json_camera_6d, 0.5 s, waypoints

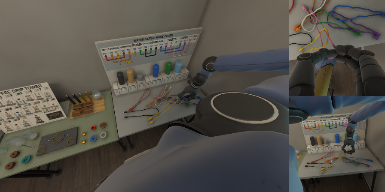R 345 25 865, -9 55 83, 100 4 8, 0, tips 0 -11 160, 15 5 161, -15 5 161. Base. Head -34 52. Camera 904, 0 -62 -79
{"arm": {"position": [0.345, 0.025, 0.865], "rotation": [-0.011, -0.832, 0.555, 0.996, 0.042, 0.082], "gripper": 0.000, "thumb": [0.000, -0.011, 0.160], "index": [0.015, 0.005, 0.161], "middle": [-0.015, 0.005, 0.161]}, "base": [0.000, 0.000, 0.000], "head": [-0.601, 0.901]}

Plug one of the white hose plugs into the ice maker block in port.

{"arm": {"position": [0.343, -0.064, 0.749], "rotation": [0.042, -0.920, 0.389, 0.923, 0.185, 0.338], "gripper": 0.000, "thumb": [0.000, 0.004, 0.149], "index": [0.015, -0.007, 0.153], "middle": [-0.015, -0.007, 0.153]}, "base": [0.000, 0.000, 0.000], "head": [-0.601, 0.901]}
